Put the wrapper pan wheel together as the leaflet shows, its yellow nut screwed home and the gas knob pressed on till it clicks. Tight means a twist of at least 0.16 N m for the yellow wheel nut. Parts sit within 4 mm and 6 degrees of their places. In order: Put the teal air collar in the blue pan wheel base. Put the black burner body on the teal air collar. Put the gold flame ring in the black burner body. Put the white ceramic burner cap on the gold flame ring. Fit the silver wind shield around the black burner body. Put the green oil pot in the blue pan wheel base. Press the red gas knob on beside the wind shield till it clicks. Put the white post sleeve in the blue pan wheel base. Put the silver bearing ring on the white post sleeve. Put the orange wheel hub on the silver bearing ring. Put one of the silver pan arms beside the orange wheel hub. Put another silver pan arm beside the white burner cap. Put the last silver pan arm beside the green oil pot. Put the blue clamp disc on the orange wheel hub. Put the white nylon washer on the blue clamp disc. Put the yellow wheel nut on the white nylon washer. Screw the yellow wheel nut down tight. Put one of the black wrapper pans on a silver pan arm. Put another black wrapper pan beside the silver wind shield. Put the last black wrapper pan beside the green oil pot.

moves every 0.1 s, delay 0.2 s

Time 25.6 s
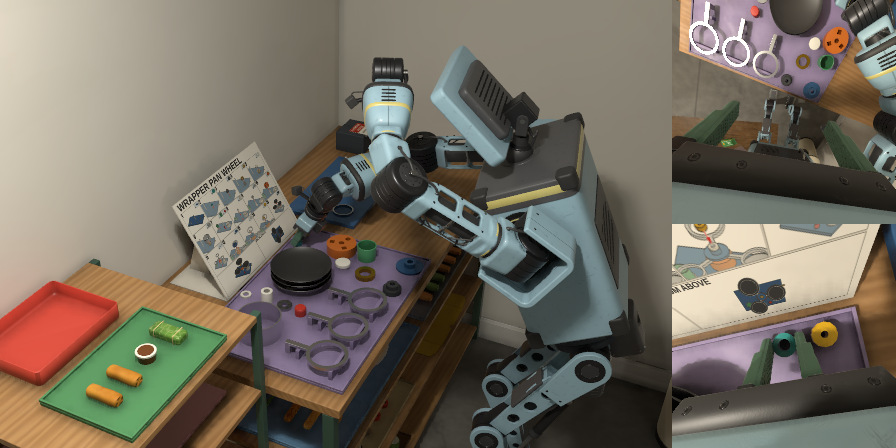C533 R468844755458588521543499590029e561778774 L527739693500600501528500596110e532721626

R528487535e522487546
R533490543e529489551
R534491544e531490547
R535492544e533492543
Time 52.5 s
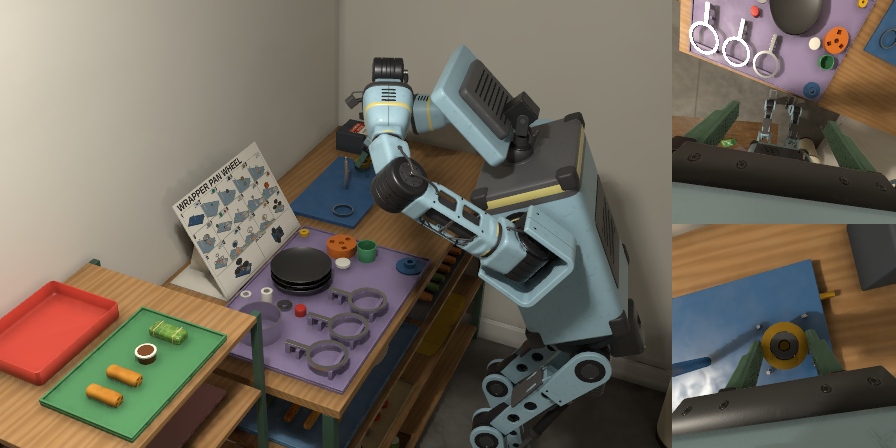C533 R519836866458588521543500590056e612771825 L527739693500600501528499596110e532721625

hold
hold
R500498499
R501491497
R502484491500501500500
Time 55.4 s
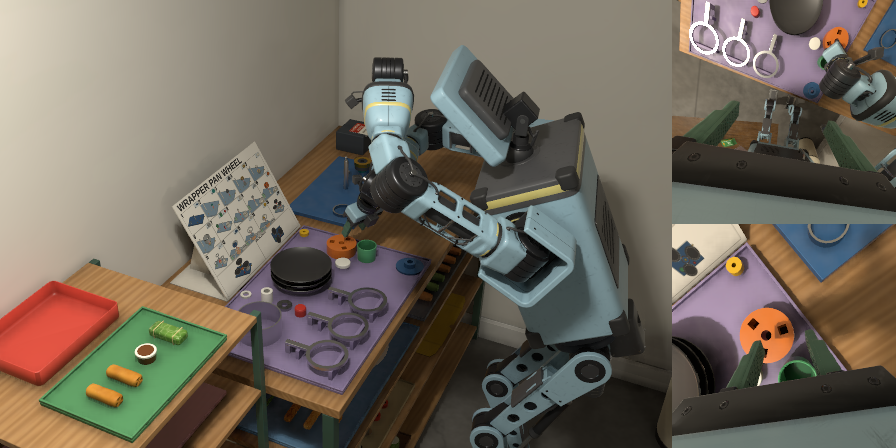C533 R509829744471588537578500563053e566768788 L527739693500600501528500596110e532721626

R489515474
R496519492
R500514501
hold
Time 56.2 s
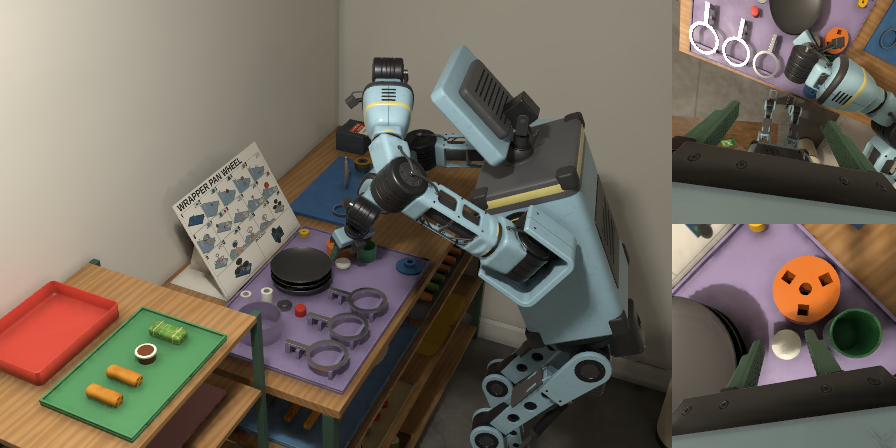C533 R502836726473588539582500557053e559774768 L527739693500600501528500596110e532721625

R501511500
R501513500
R500512500
R500508500
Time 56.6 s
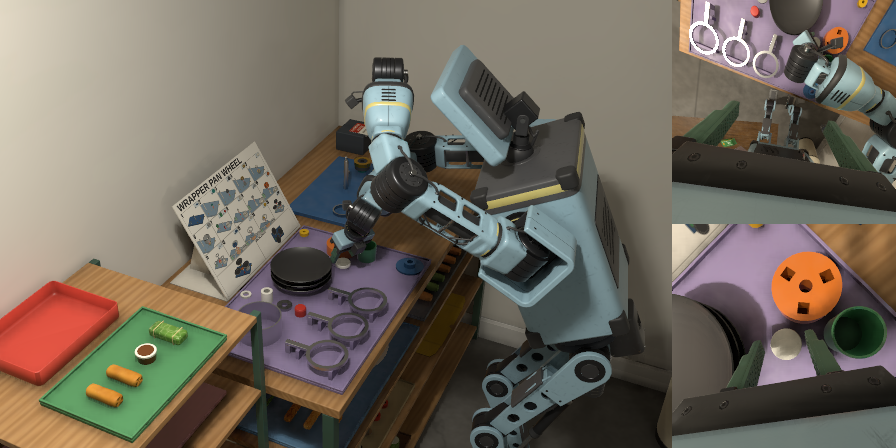C533 R503839726474588539582500557053e559775768 L527739693500600501528500596110e532721625

hold
hold
R500499500500500500460
R500499500500500500460
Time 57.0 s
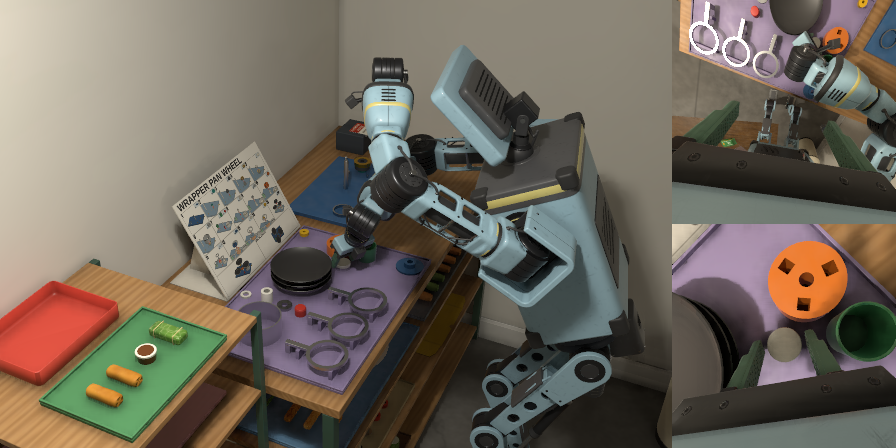C533 R503842726473588539582500557053e559777768 L527739693500600501528500596110e532721625

R500500500500500500460
R500500500500500500490
R500500500500500500490
R500500500500500500490
hold
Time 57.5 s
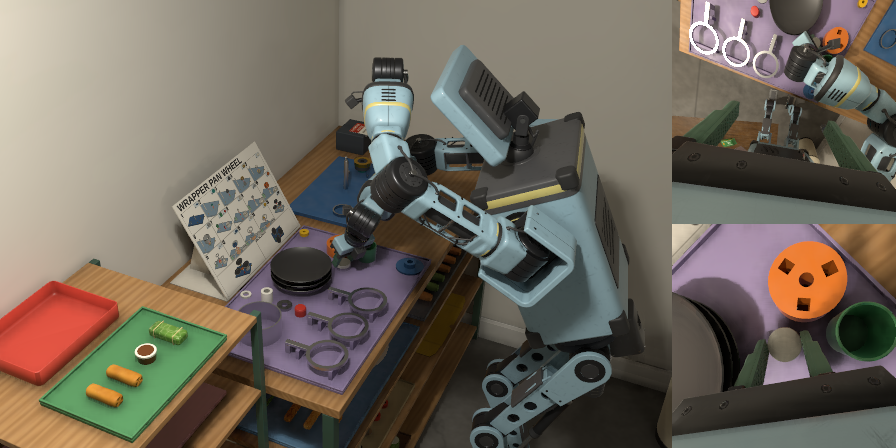C533 R503842726473588539582500557042e559777768 L527739693500600501528500596110e532721625

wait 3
R500490500
R500478500e499485504
R501464502500499500500e499477506
R503456506500498500500e502475512
R510462521500497500500e509479528
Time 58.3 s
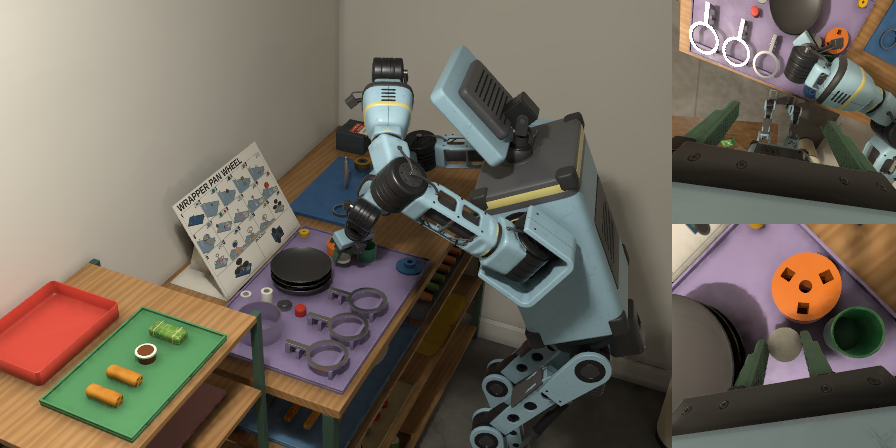C533 R503836726473588539582500557042e559774769 L527739693500600501528499596110e532721625

R518477536500496499500e517486543
R523489546500495499500e523491549
R524496549500495500500e528495550
R522501549500495500500e531497547
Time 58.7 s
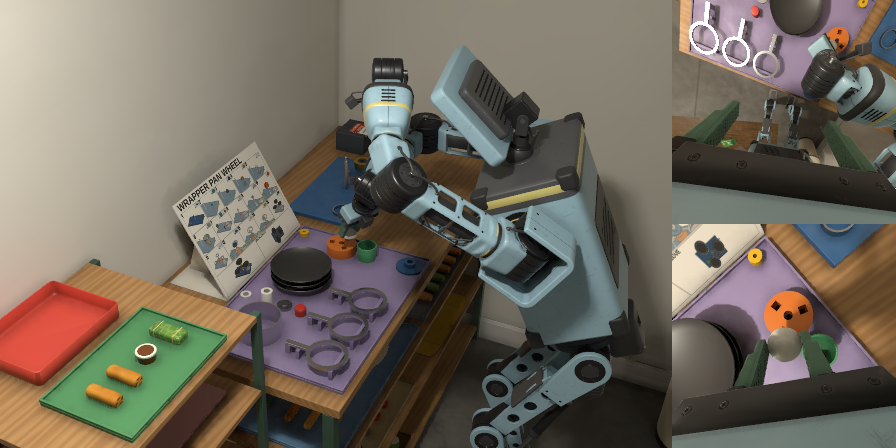C533 R507822734471588537580500561042e562766780 L527739693500600501528499596110e532721625

R521501549500495499500e535497545
R519499550500495499500e538498542
R517500550500495500500e540499538
R513501552500494500500e542499534
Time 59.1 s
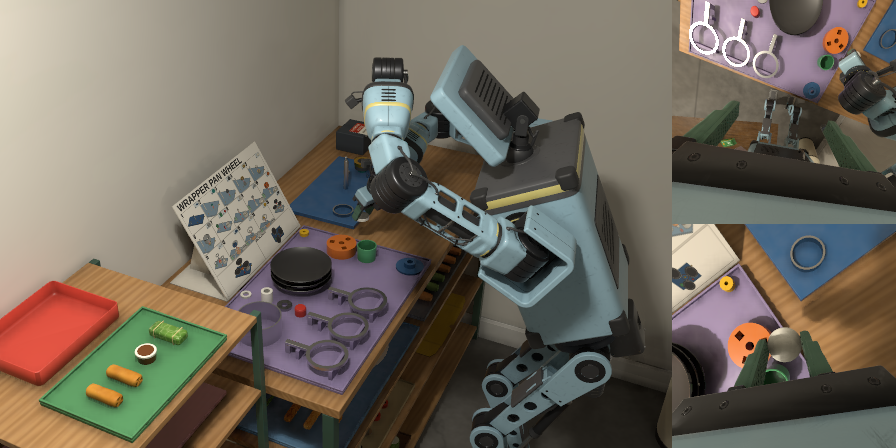C533 R517821759468588535574500568042e576764801 L527739693500600501528499596110e532721625

R509501552500494500500e541499529
R506501552500495500500e539500524
R504501553500495500500e539501521
R501500554500495500500e536500517
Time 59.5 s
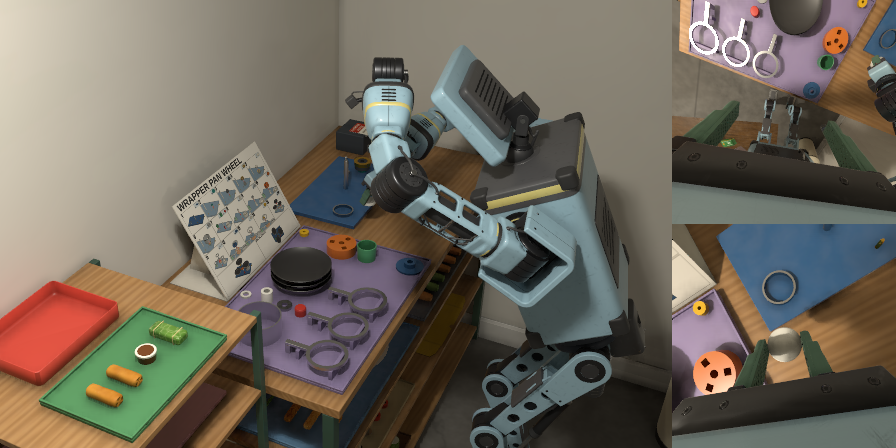C533 R522822781465588532567500574042e594763817 L527739693500600501528499596110e532721625

R501502553500495500500e532502513
R499501553500495500500e527501510
R498501553500495500500e524501508
R497502553500494500500e520502506
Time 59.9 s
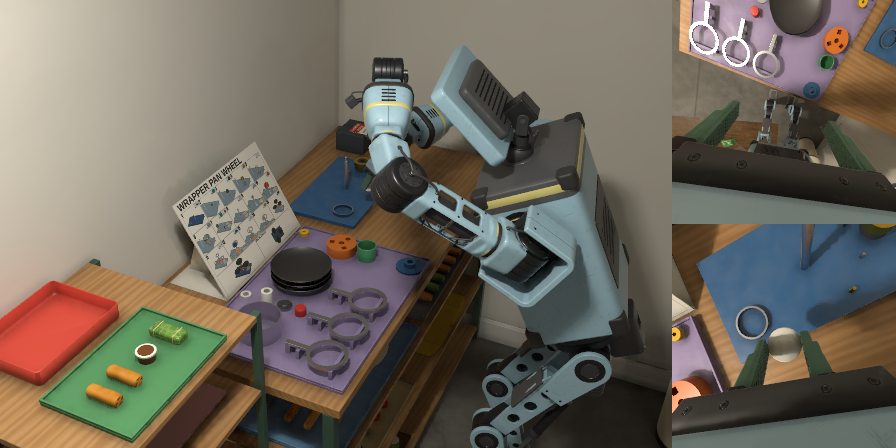C533 R523822802464588529562500578042e609764825 L527739693500600501528499596110e532721625

R497501554501494501500e516501504
R498501554501495501500
R497501553500495501500
R497502553500495500500
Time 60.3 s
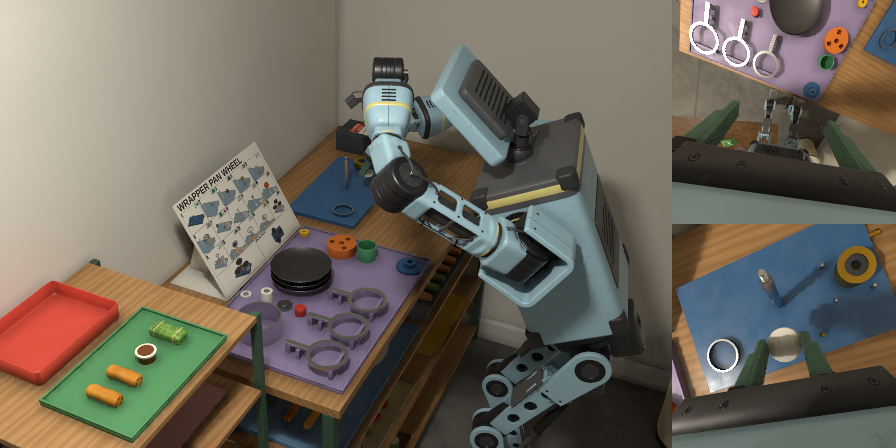C533 R521823829461588526555500584042e618764827 L527739693500600501528499596110e532721626

R497501554500494500500
R498501552501494500500
R498503548501495500500
R498506536501497500500e488502496
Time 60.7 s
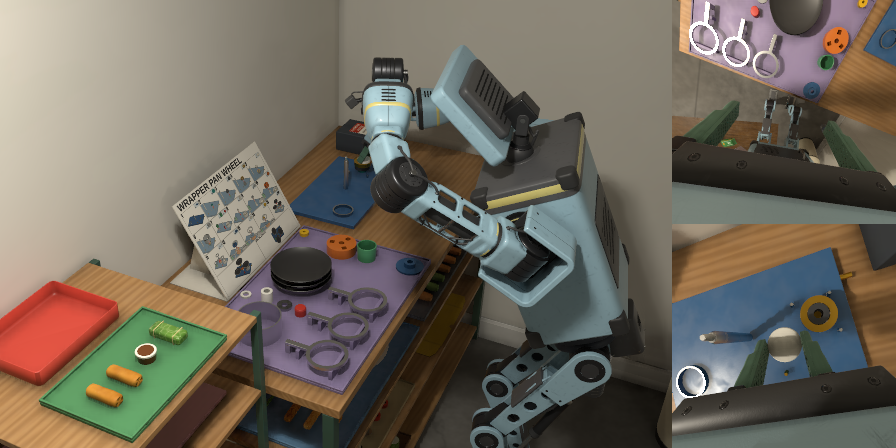C533 R520824852459589522547500588042e619766827 L527739693500600501528500596110e532721625

R498508523501498501500
R499504511
hold
hold
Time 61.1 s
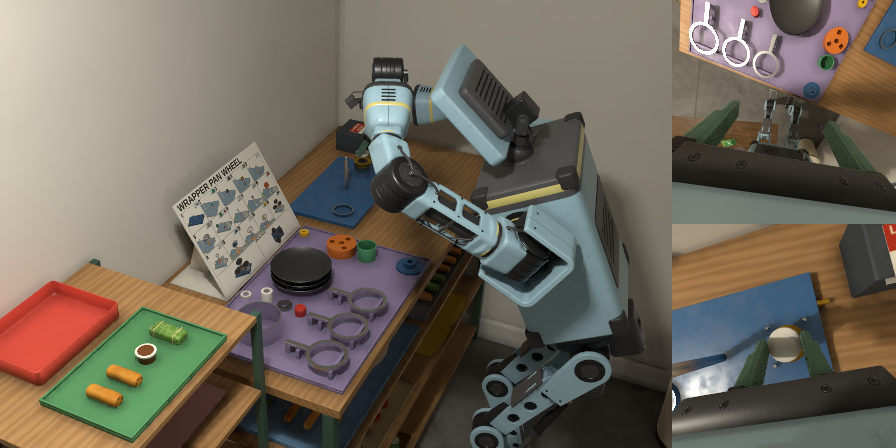C533 R519826866458588521544500590042e614768826 L527739693500600501528500596110e532721625

hold
R500501500
R500503500
R500504499
R500505499
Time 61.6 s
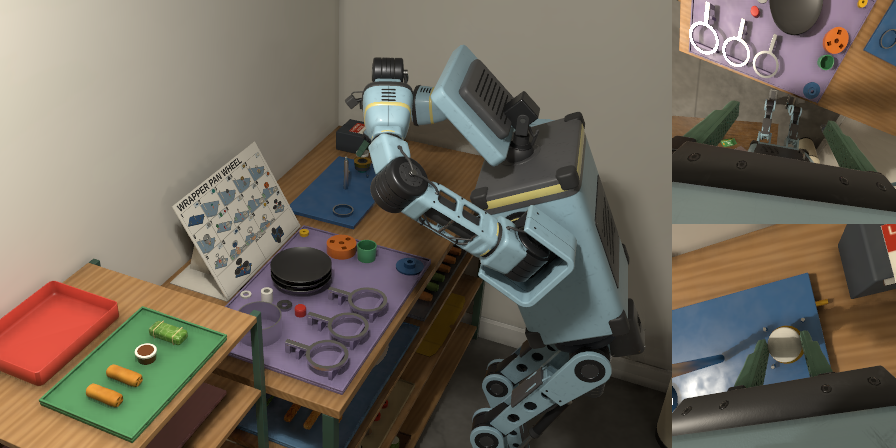C533 R519827866457588521543499590042e614768826 L527739693500600501528500596110e532721625

R500505500
R500505500
R500505500
R500505500
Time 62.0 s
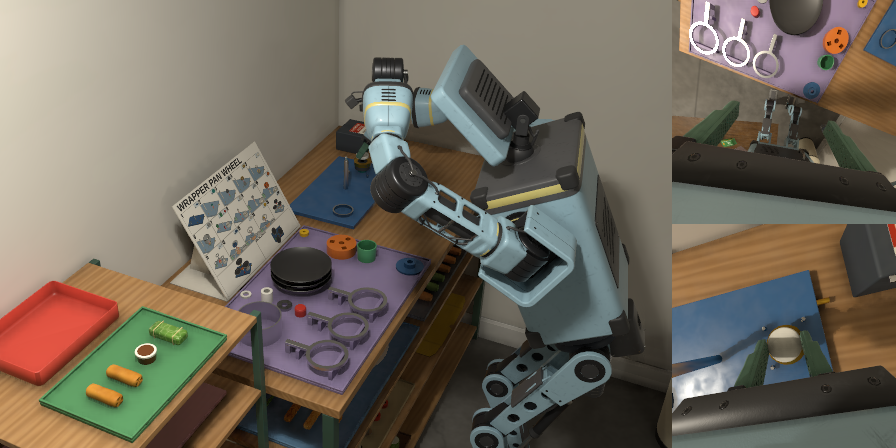C533 R519829866457588521543499590042e614769826 L527739693500600501528500596110e532721625

R500505500
R500505500
R500505500
R500505500
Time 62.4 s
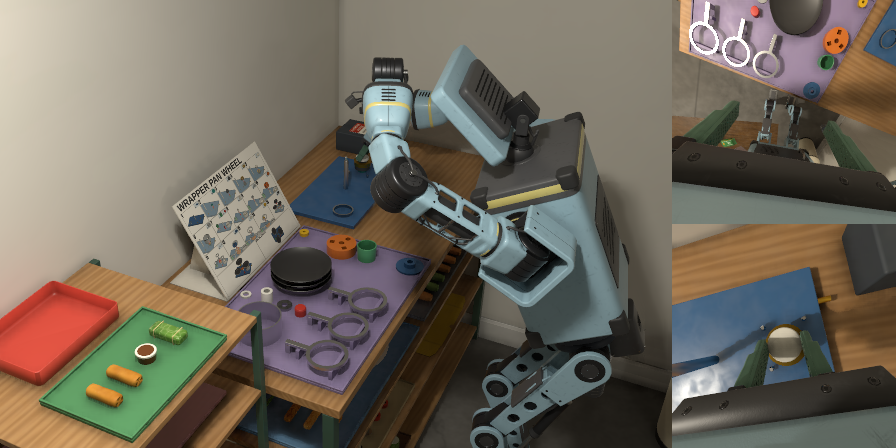C533 R519831866458588521543499590042e613770826 L527739693500600501528500596110e532721625

R500504500
R500502500
R500502500
hold
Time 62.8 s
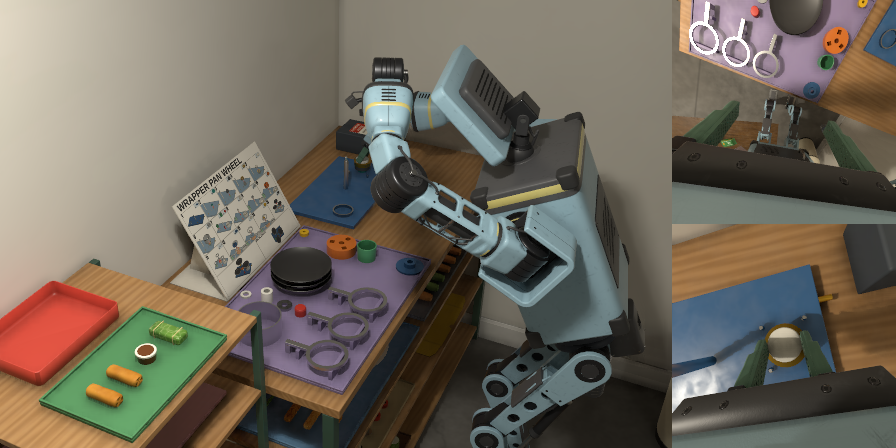C533 R519833866457588521543499590042e613770826 L527739693500600501528500596110e532721625

R500502500499499499500
hold
hold
R500500500500500500500
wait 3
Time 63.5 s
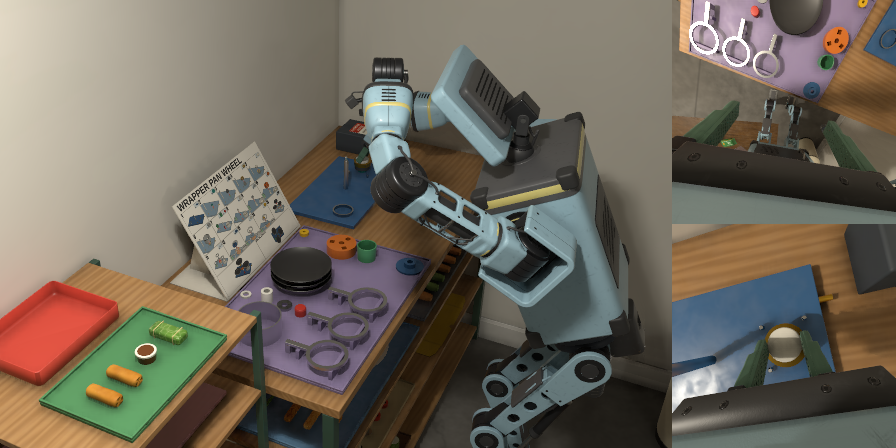C533 R519833866458588521543499590042e613771826 L527739693500600501528499596110e532721625

R500500500500500500513
hold
hold
hold
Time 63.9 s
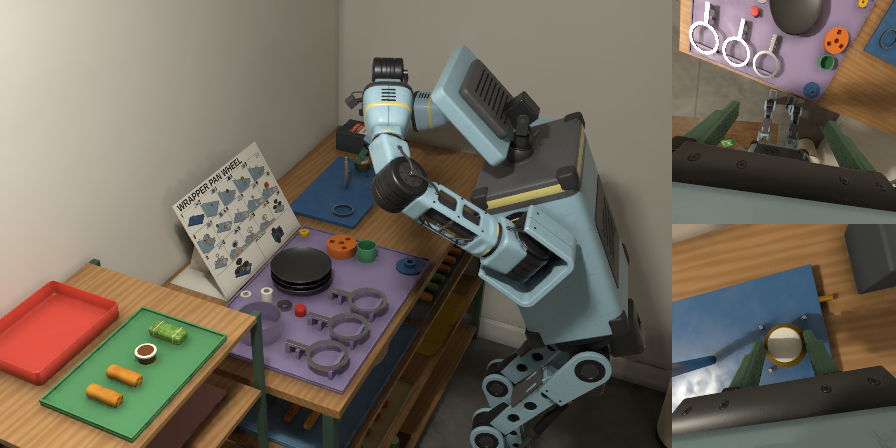C533 R519833866458588521543499590055e613771826 L527739693500600501528500596110e532721625

hold
R500495498
R502490495
R505489483
R509492468
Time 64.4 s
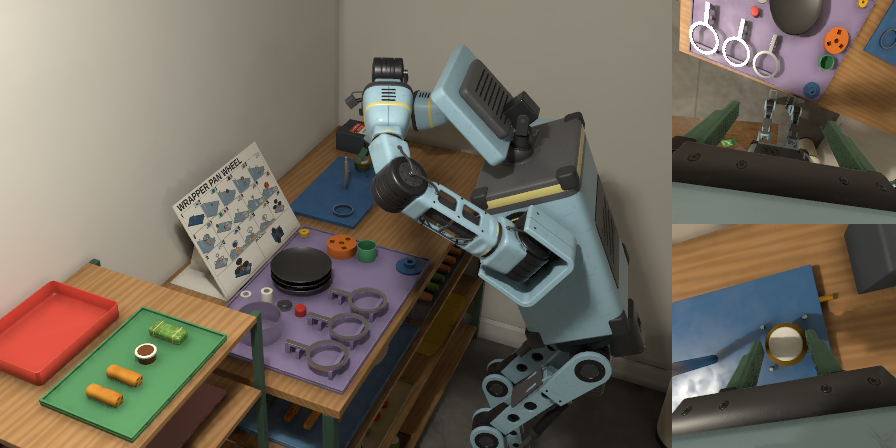C533 R519831865458588520543500590055e613770826 L527739693500600501528500596110e532721625

R512494459
R513495456
R513496457
R511496460
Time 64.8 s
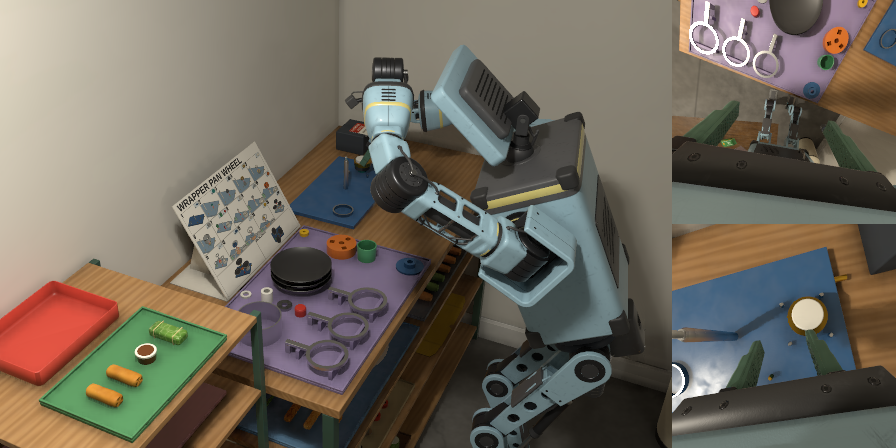C533 R523827852457588521543499590055e621768828 L527739693500600501528499596110e532721625

R509497468
R506498478e505497501
R503499488e502497500
Re500498500
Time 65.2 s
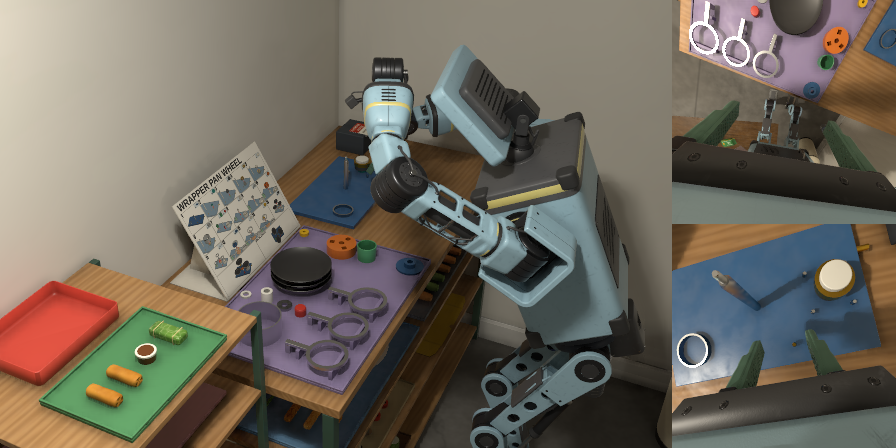C533 R528826836457588521543499590055e628767829 L527739693500600501528499596110e532721625

hold
hold
hold
hold
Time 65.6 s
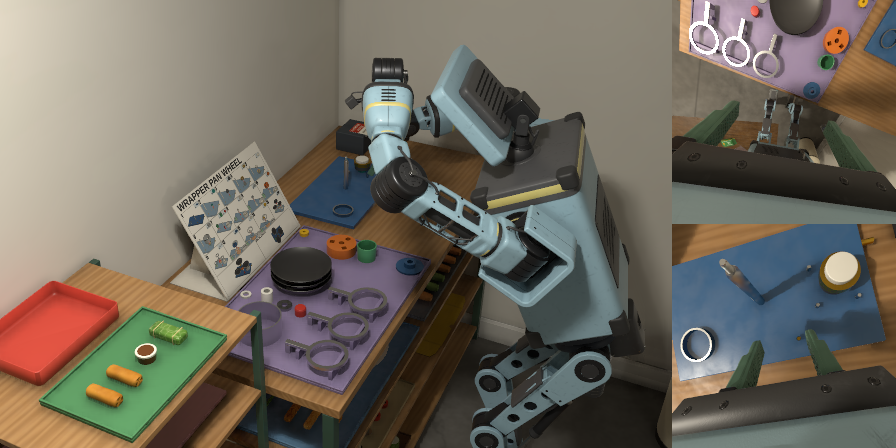C533 R529826834458588521543499590055e628766829 L527740693500600501528500596110e532721625

B501501502
B504506511
B509513525
B514521538
B518527549
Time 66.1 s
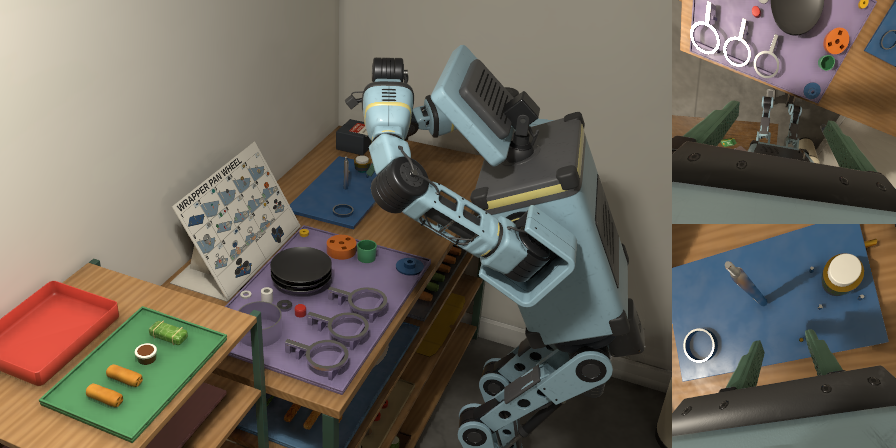C533 R526826833457588520542500591055e626766828 L527739692499600500526500596110e532721623

B520531556
B521533560
B521533560
B520531556
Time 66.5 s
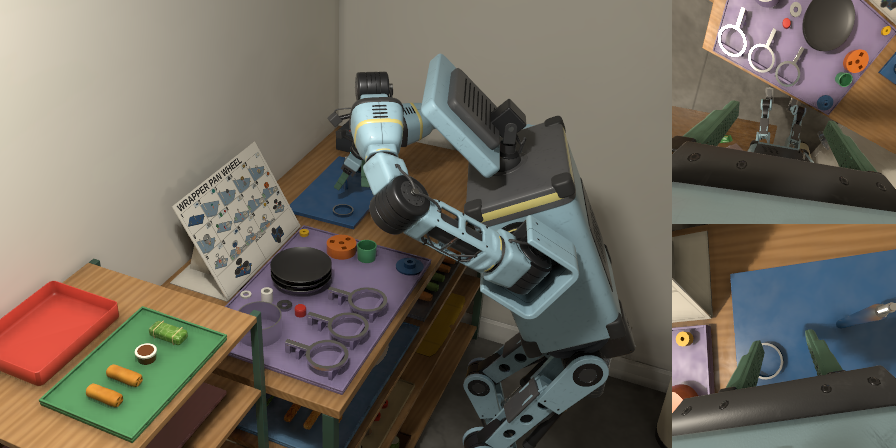C533 R496826807455588514528500596055e595766817 L516739667500600500513500599110e532721601

B517526548
B513520537
B508513524
hold
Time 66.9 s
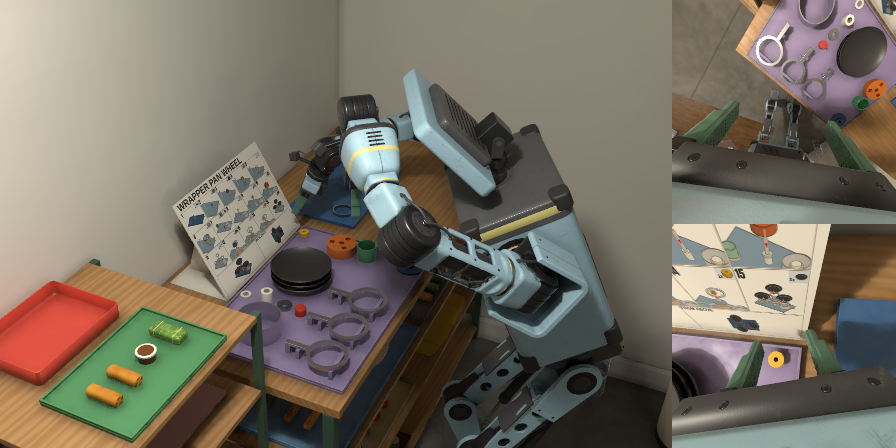C533 R468826774453588507514499599055e561766798 L508739639500600501497499600110e535721574

hold
hold
hold
hold
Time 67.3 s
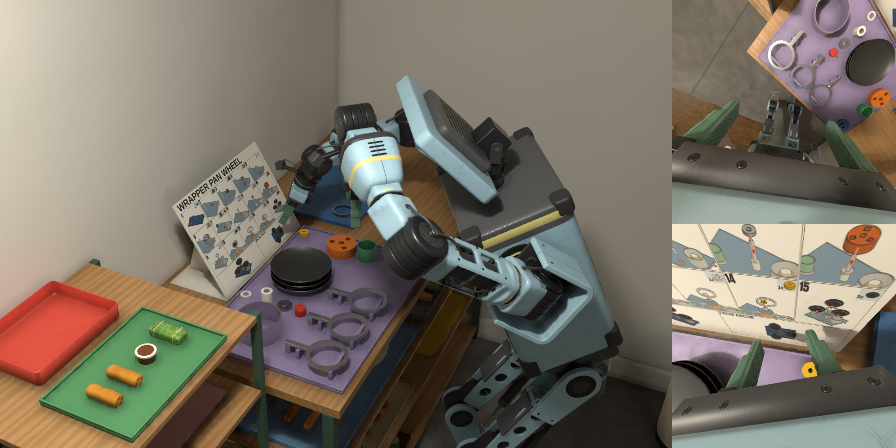C533 R458826760453588504508499600055e554766792 L507739628499600501492499600110e537721567

hold
hold
hold
hold
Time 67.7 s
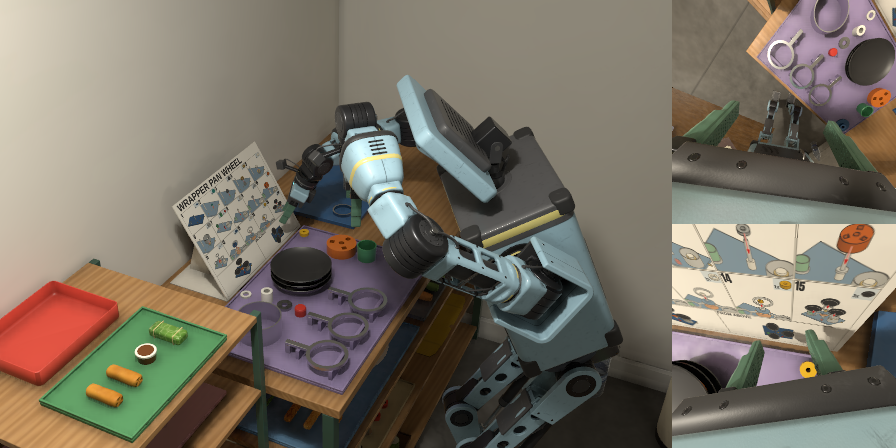C533 R459826761453588504508499600055e554766792 L507739629499600500492499600110e537721567

hold
R499500490
R498500479500499499496
R497499465500498498500
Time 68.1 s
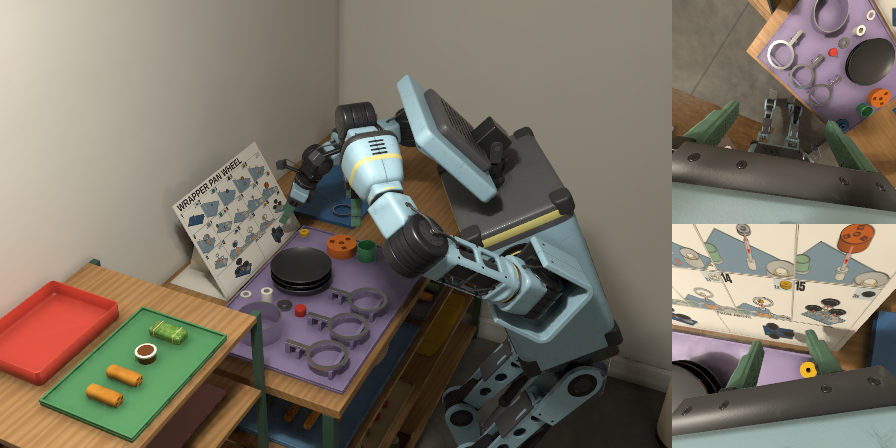C533 R459826761453588504508500600055e554766792 L508739629499600500492500600110e537721567

R496499454500498497496
R496499449500498497500
R496499448500499497496e470496478
R496499448500499497500e469495475
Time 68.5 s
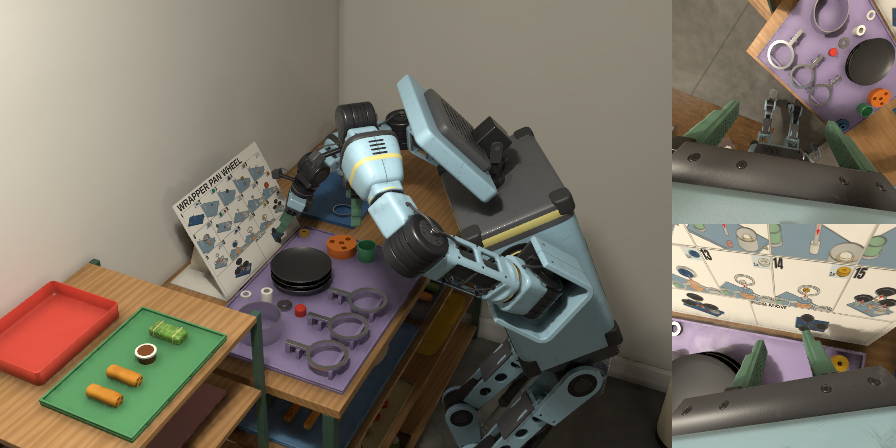C533 R458825744456590503505499600047e547767788 L508739629499600500492500600110e537721567

R495498447500498497495e469497472
R495499447500498497500e470499469
R495498447500498497494e472499468
R496499447500498497500e472499464
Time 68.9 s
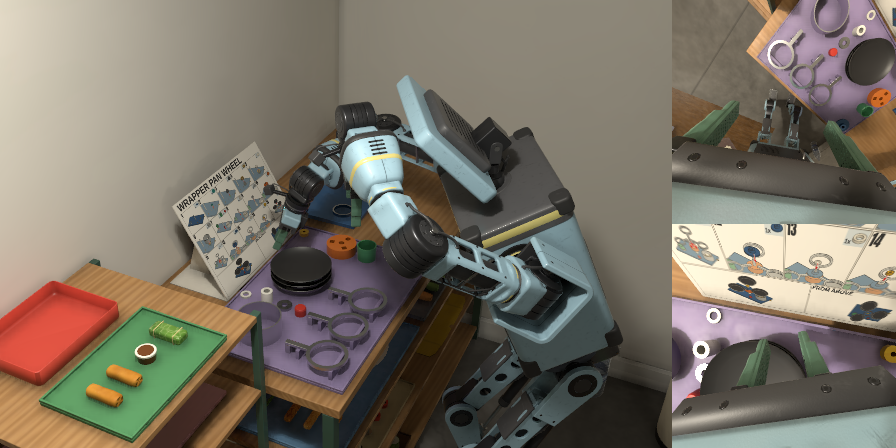C533 R456825721460591502503499600038e533765777 L508739629499600500492500600110e537721567

R496500447500498497494e474500462
R495498447499498498500e477500462
R496499448500498498500e479500460
R495498448500497497500e481500457
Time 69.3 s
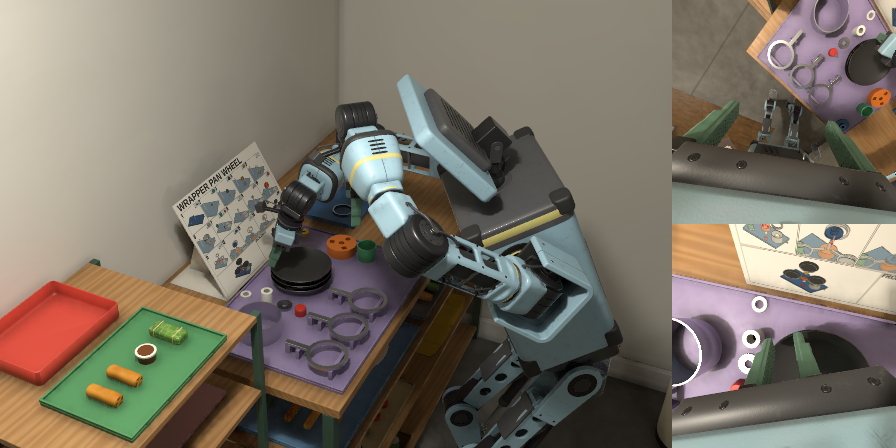C533 R454824697464593501500499600026e521765761 L508739629499600500492500600110e537720567

R495498447500498497496e483500454
R496500447500498498500e486501453
R496499447500498498500e489501451
R495498447500498497500e493501449
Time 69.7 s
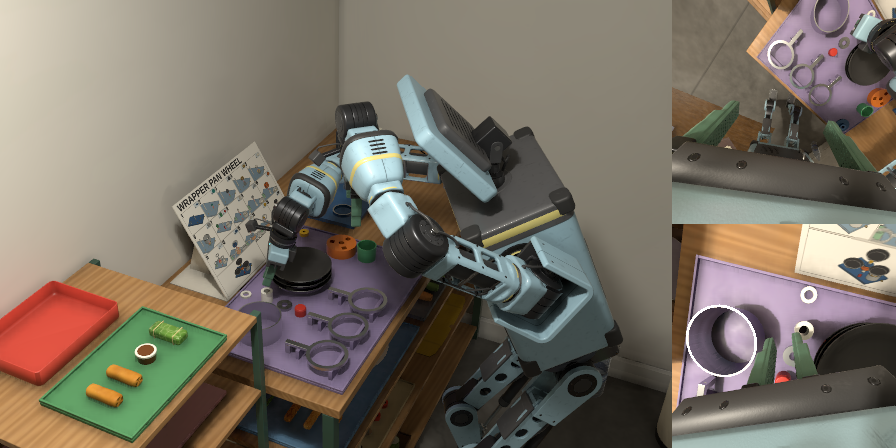C533 R453824674468595500497499600022e513765742 L508739629499600500492500600110e537720567

R495499447499498497500e495502446
R495500449499498498500e499502446
R496501453500498498500
R498506465
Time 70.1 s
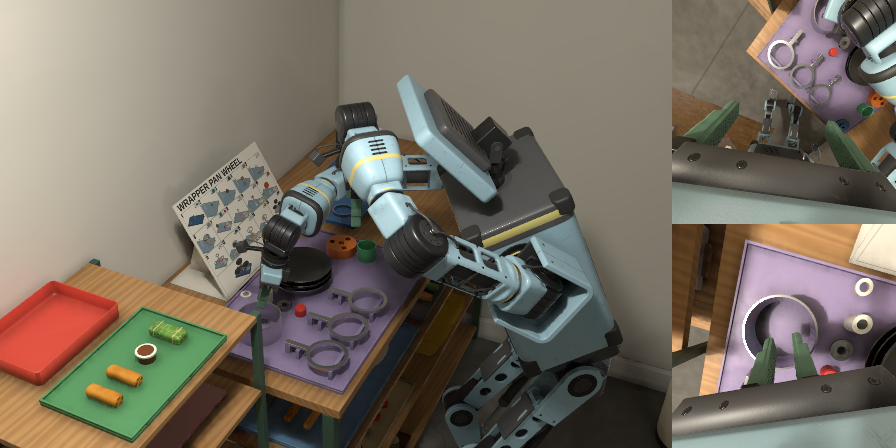C533 R451824651472596498494500600022e510766719 L507739629499600500492500600110e537721567

R498510479500499500500
R498507492
R499503498
hold
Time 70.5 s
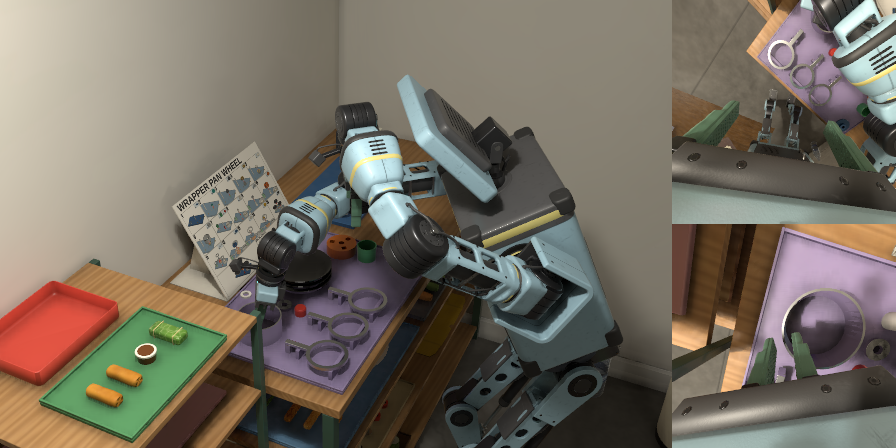C533 R450826638474597498492500600022e512768701 L508739628499600500492500600110e537720567

R500500500
R500501500
R500505500
R501511500
R501516500
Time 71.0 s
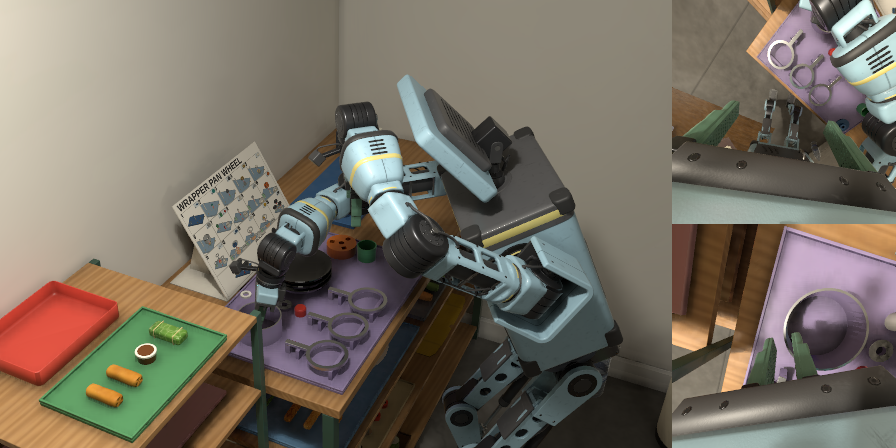C533 R450827638474596498492500600022e512768700 L508739629499600500492500600110e537720567

R500518500
R500516500
R500512500
R500507500
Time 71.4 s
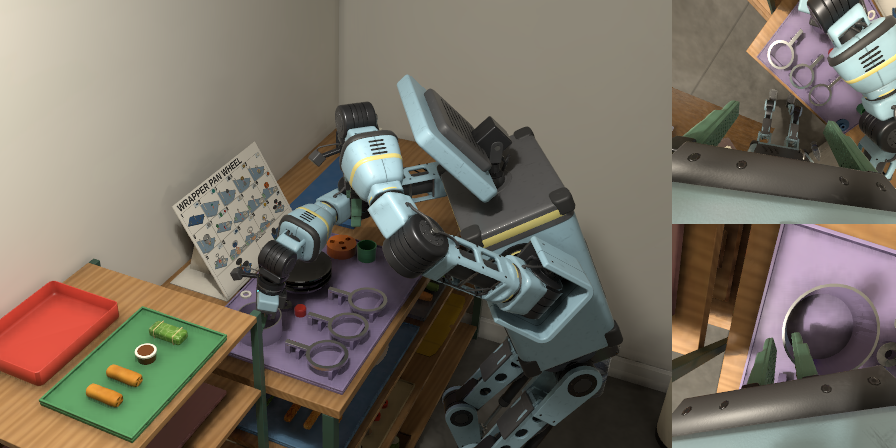C533 R450833638474597498492500600022e512772699 L508739629499600500492500600110e537720567

R500503500
hold
R500500500500500500478
hold
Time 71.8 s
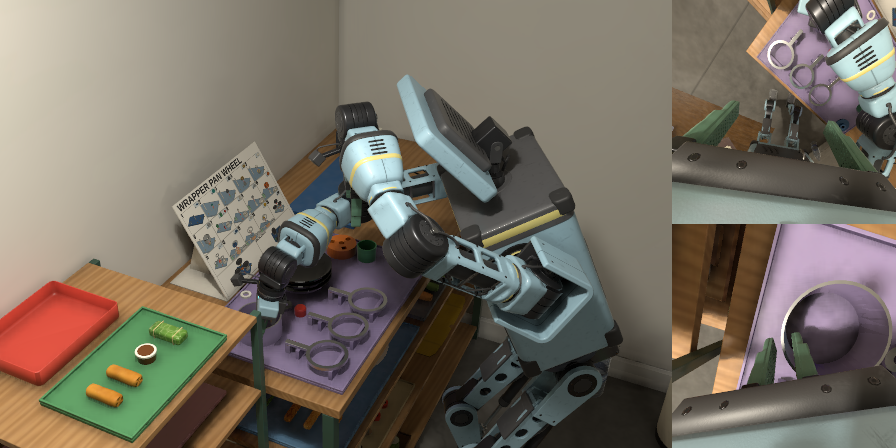C533 R450836638474596498492500600022e512774699 L508739629499600500492500600110e537720567

hold
hold
hold
hold
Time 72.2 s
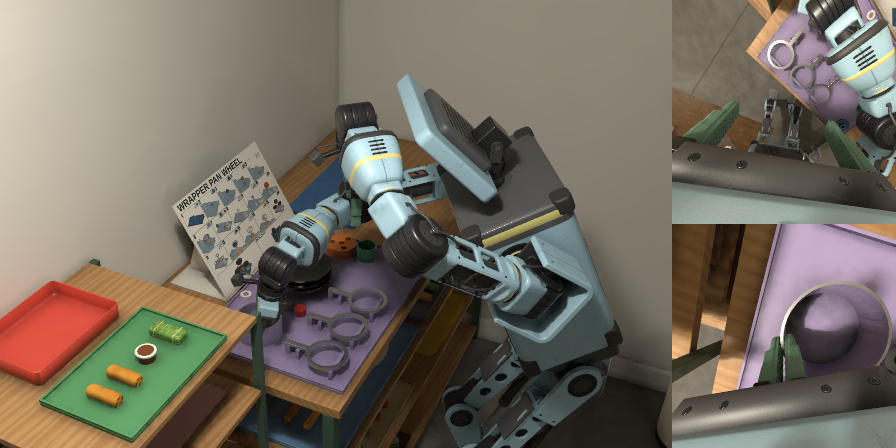C533 R450836638474596498492500600005e512774699 L508739629499600500492500600110e537720567

R501489502
R502478506
R505469518500502500500e494479526
R510465530500503499500
R512462538500503499500
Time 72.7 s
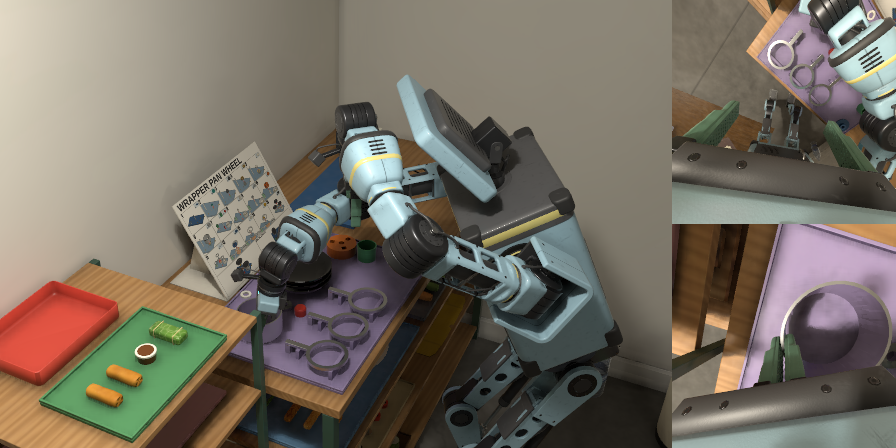C533 R451832639474596498492500600005e512772701 L507739629499600500492499600110e537720567

R513463540500503499500
R513465542501504500500
R514469544501504500500e506481545
R515474547500504499500e509482546
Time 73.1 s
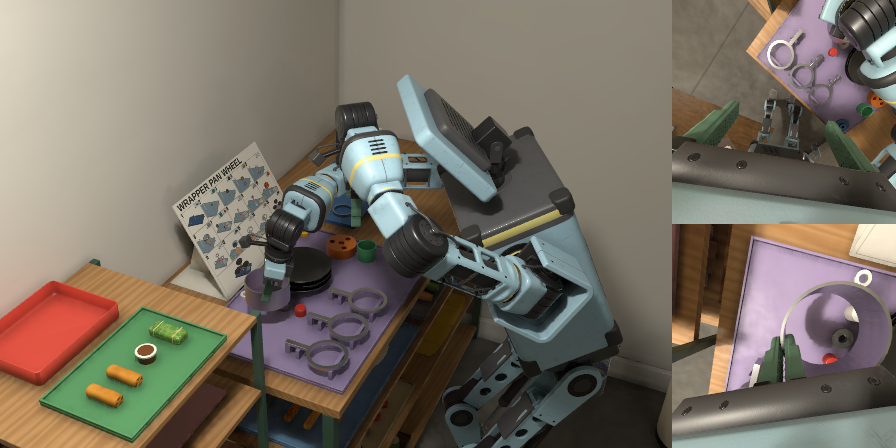C533 R454818651474596498496501600005e510762721 L508739629499600500492499600110e537721567

R515479551500504499500
R516484552501503499500
R516487553501503500500
R516492553501504500500
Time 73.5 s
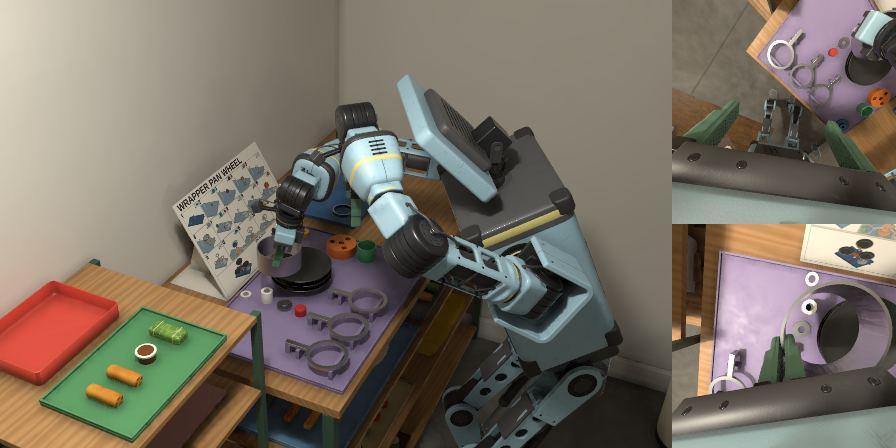C533 R460806671474597500502501600005e513756741 L508739629499600501492499600110e537721567

R517496554500504499500e525499545
R517498553500504499500e527499542
R517499554500504500500e530503541
R516500553501503500500e531504537
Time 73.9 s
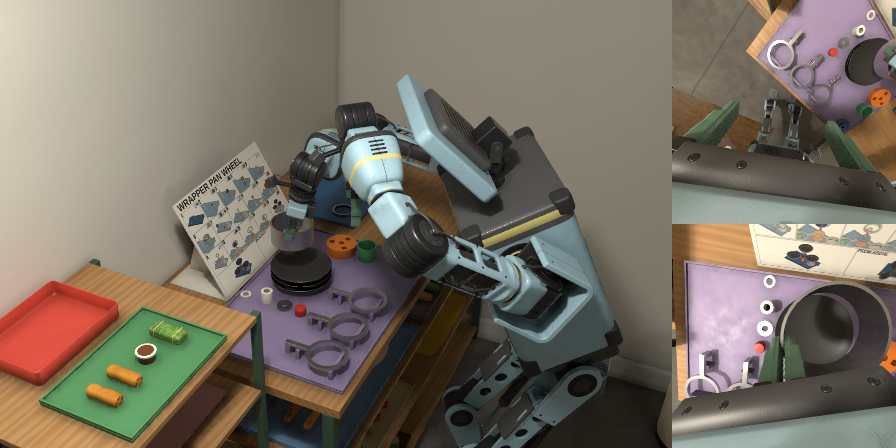C533 R468801697474596502508500600005e523755762 L508739629499600501492499600110e537720567

R516499554501503499500e533503534
R517499553500504499500e536505533
R517501553500504500500e538506531
R516500553501503500500e537505526
